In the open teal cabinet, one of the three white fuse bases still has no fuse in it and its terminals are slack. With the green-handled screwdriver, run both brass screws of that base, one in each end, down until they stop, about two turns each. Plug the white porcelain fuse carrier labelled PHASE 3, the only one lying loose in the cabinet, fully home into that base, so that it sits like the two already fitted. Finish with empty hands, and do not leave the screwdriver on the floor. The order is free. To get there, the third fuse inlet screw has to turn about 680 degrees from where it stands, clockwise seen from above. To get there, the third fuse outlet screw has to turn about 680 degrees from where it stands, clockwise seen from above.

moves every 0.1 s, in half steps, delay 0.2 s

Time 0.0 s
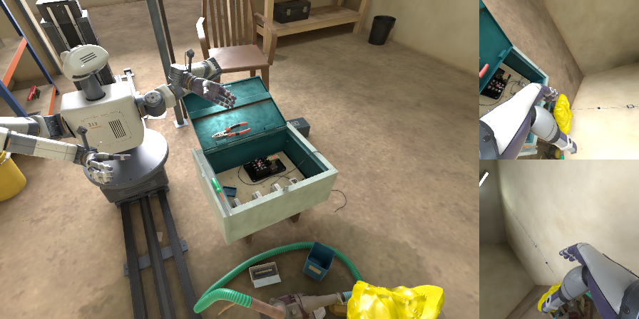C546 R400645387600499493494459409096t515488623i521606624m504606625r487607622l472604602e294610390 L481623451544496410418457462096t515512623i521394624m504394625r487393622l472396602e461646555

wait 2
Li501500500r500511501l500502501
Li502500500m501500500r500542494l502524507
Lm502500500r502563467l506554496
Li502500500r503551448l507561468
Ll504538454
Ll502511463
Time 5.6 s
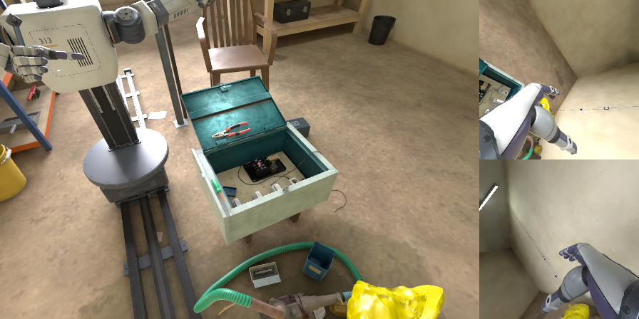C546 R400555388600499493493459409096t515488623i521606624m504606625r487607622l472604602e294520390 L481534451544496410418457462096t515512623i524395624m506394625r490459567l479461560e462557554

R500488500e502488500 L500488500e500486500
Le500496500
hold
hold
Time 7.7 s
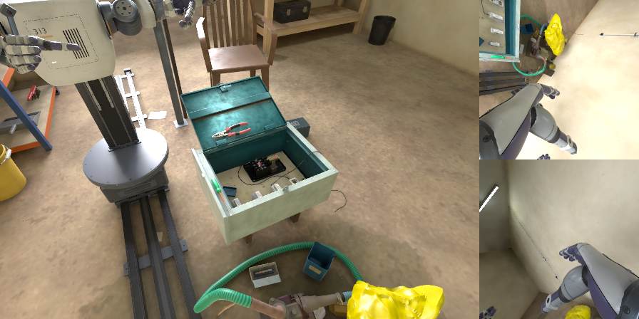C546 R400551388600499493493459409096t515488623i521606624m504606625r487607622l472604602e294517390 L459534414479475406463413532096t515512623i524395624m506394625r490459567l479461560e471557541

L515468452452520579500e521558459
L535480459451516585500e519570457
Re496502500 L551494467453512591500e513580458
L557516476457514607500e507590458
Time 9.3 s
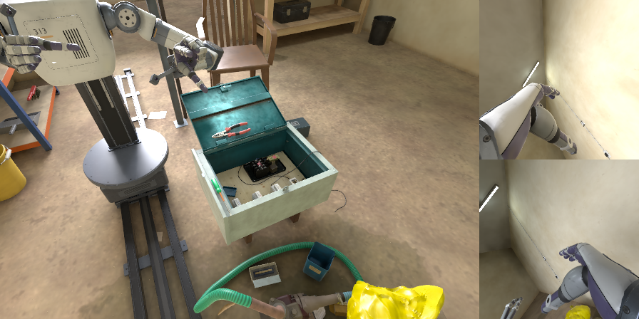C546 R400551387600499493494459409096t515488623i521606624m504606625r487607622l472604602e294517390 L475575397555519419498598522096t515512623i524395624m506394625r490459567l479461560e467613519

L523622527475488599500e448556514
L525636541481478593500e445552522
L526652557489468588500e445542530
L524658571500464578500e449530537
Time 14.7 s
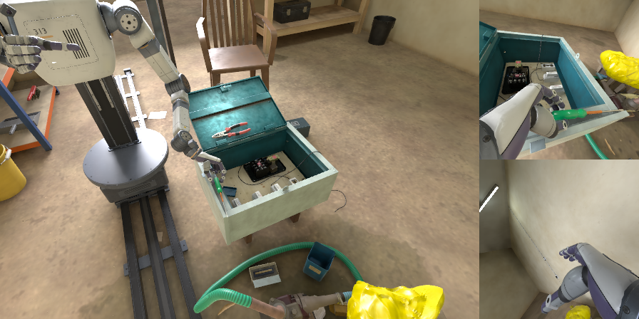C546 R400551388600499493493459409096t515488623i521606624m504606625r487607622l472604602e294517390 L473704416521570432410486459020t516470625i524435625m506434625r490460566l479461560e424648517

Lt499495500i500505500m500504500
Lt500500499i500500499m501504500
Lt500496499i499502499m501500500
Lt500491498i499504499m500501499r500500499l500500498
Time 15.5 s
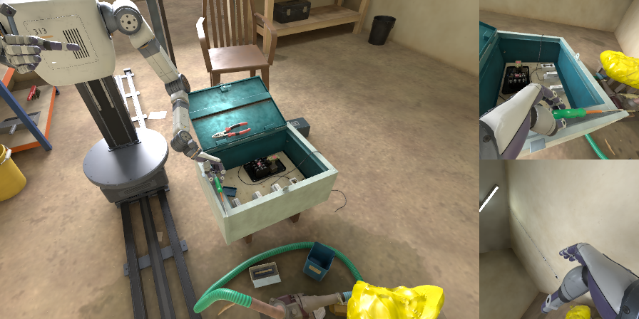C546 R400551388600499493493459409096t515488623i521606624m504606625r487607622l472604602e294517390 L473704416521570432410487459014t515467625i524438626m506438625r490460564l479461558e424648517

Ll500500498
Lr500500497l500500498
L500498500
L502484500
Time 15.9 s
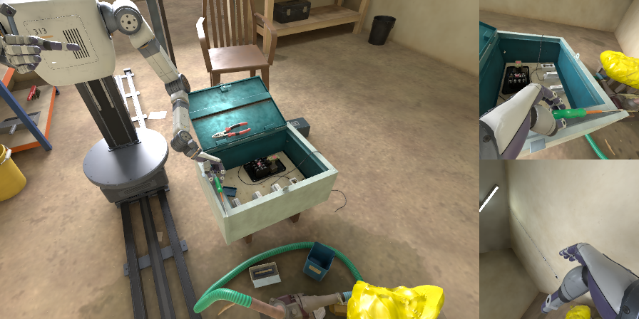C546 R400551388600499493493459409096t515488623i521606624m504606625r487607622l472604602e294517390 L473704416521570432410487459014t515467625i524438626m506438625r491460561l479461555e424648517

L504466502r499499498l500499499
L508454504
L514446510502500498500e524488517
L524434517506502498500r500499499l500499499
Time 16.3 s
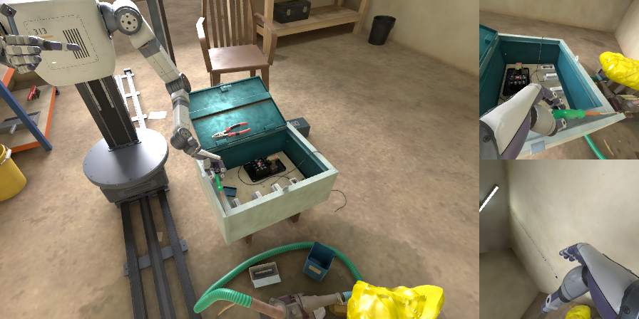C546 R400551387600499493494459409096t515488623i521606624m504606625r487607622l472604602e294517390 L473699416521570432410487459014t515467625i524438626m506438625r490459559l479460553e425648518

L531420521510502496500
L533414523510502494500
L533414525510500494500e541472519
L535416527510502494500e546468517
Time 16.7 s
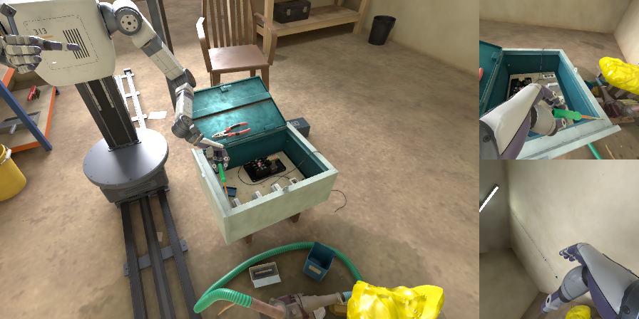C546 R400551388600499494494459409096t515488623i521606624m504606625r487607622l472604602e294517390 L479682421522574436409491459013t515467625i524439626m506438624r490458558l478459552e432644523

L535416525510502494500e546468515
L535416525512502496500e544470511
L531420523510500496500e540470507
L520448515506500496500
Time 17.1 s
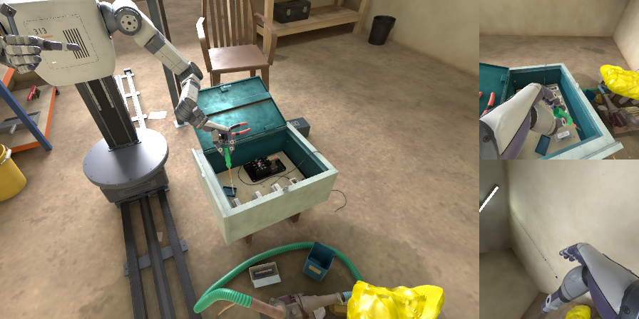C546 R400551388600499493494459409096t515488623i521606624m504606625r487607622l472604602e294517390 L485667426524577441409497459011t515466624i523441626m506438624r490458558l478459552e439639526

L508482506
hold
hold
L509490530t500495498i500502499m500502500r500499500
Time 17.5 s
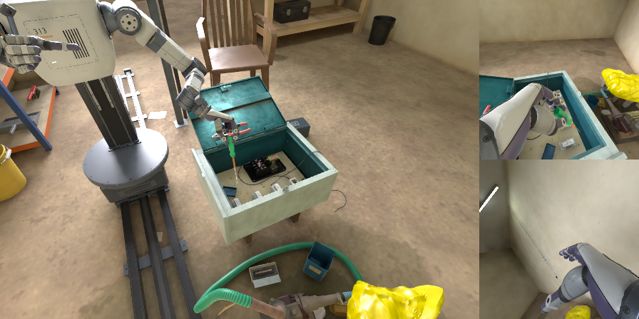C546 R400551387600499493493459409096t515488623i521606624m504606625r487607622l472604602e294517390 L489659429525579444409500459011t515466624i523441626m506438624r490458558l478459552e445634527

L518480561t499496499i500501499m501501500
L524474577t499497499r500500501l501500501
L524476575t500498500i500500499r500501502l501501502e504454574
L524476575m500501500r500501503l501501503
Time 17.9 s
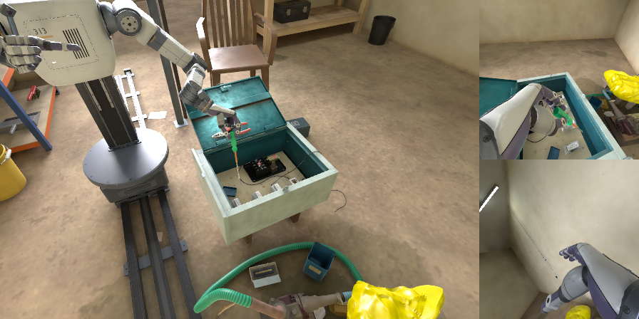C546 R400551388600499494494459409096t515488623i521606624m504606625r487607622l472604602e294517390 L492655439525579444409500459012t515466624i524441625m506437625r490458558l478459552e445630537

L522476573t501498499r500501503
L522476575502502500500i500500501l500500502
L524476575504504500500r500500502l500500502e478456565
L524476575508506498500t500499500e480450563
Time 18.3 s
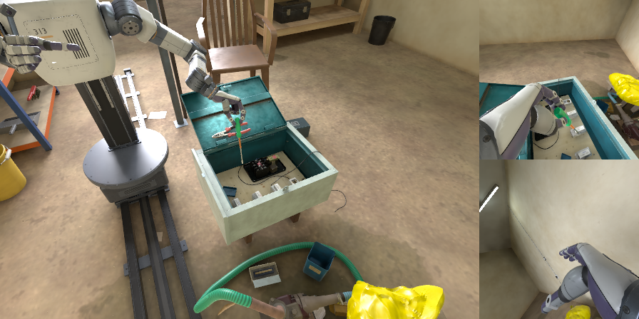C546 R400551388600499494494459409096t515488623i521606624m504606625r487607622l472604602e294517390 L497650454525579444408500460013t515466624i524440625m506437625r490459561l479460555e443620552

L524476573512512498500
L524476571518518499500r500500501e476450553
L524476571522522499500e467468543
L524476569526524497500l500501501e463484535
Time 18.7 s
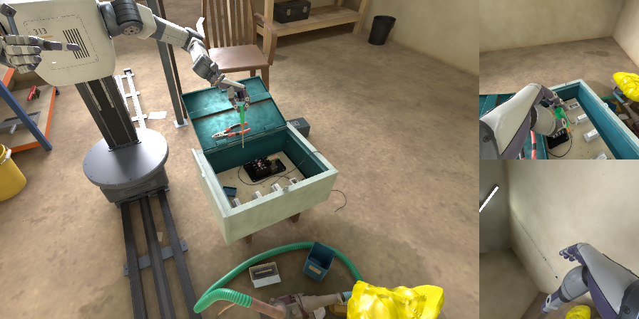C546 R400551388600499494494459409096t515488623i521606624m504606625r487607622l472604602e294517390 L501646470520583449405504468013t515467624i524440626m506437625r490459563l479460557e438610564

L526476569526526497500e463492527
L526474569526526497500e467492523
L524476571526526499500e469494517
L522476569528528499500e474498513
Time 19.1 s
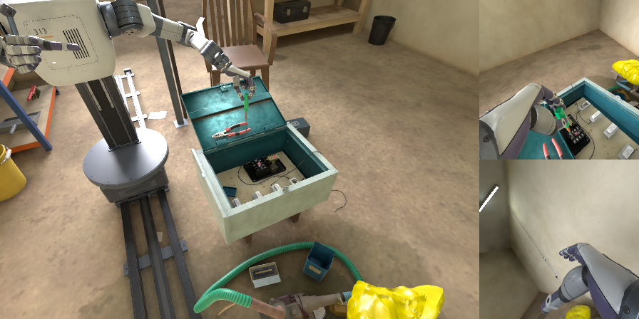C546 R400551388600499494494459409096t515488623i521606624m504606625r487607622l472604602e294517390 L506641484514591462401509487013t515467625i524440626m506437625r490459563l479461558e431607571

L524476569528528497500e480500509
L524476569528526497500r500501501e484504506
L522476569526526497500e488508502
L522476567526528499500e492512498
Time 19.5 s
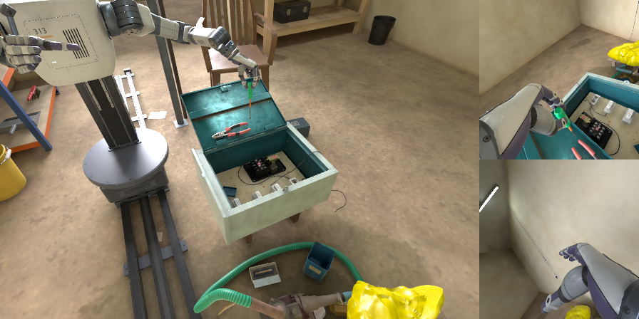C546 R400551388600499494494459409096t515488623i521606624m504606625r487607622l472604602e294517390 L511636500509597478401511508013t515467625i524440626m506437625r490459564l479461558e426607573

L522478567528528499500e498514494
L524476567528528497500e502514490
L522476569528528497500e504516488
L520478569528526499500e510514486
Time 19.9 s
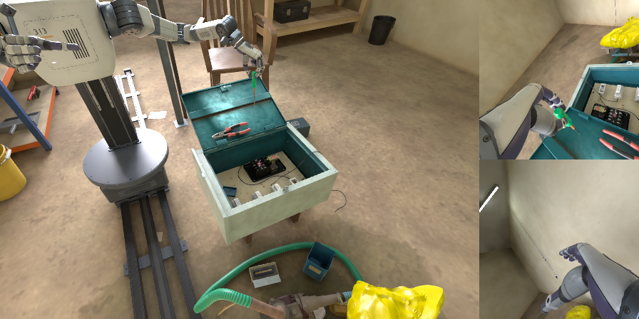C546 R400551388600499493494459409096t515488623i521606624m504606625r487607622l472604602e294517390 L515631514508600495405509530013t515467625i524440626m506437625r490460564l479461558e425609572

L520480563526524499500e512514486
L513486538516516498500e510508490
L506494514
hold
